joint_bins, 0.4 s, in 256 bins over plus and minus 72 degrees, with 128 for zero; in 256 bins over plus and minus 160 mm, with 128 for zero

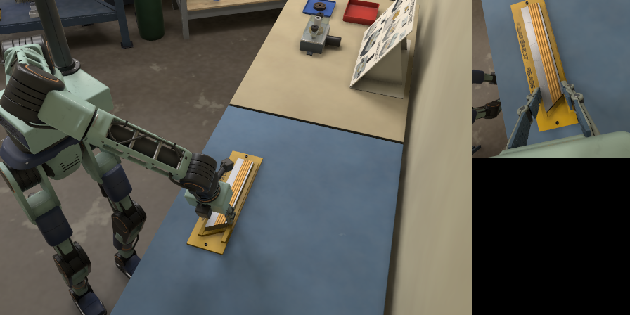R joints 27 67 51 84 -33 54 -87, 563 132 901, -13 33 -94, 92 39 1, 49. Torso joints 436. Camera 1077 -382 1852, -47 53 -71, 74 67 1

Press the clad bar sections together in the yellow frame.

128 128 128 128 128 128 128 112 128
